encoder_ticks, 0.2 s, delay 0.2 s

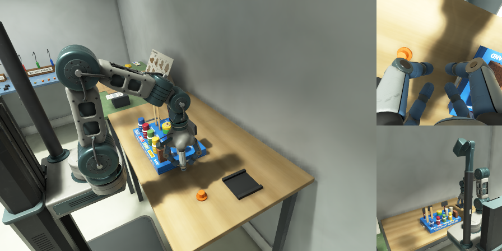R joints 75 -71 -2 131 -1 51 -69, 374 -176 111, -1 1 -100, 42 91 0, 37, tips 0 -28 157, 27 0 157, 0 28 157, -27 0 157. Torso joints 571. Base. Camera 132 -776 676, 35 77 -53, 88 -46 -8
2897,1246,2031,3536,2039,2634,1264,37,0,-28,157,27,0,157,0,28,157,-27,0,157,571,0,0,2048

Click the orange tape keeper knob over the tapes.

2986,1303,2191,3431,2048,2574,1111,37,0,-28,158,28,0,157,0,28,158,-28,0,157,572,0,0,2048
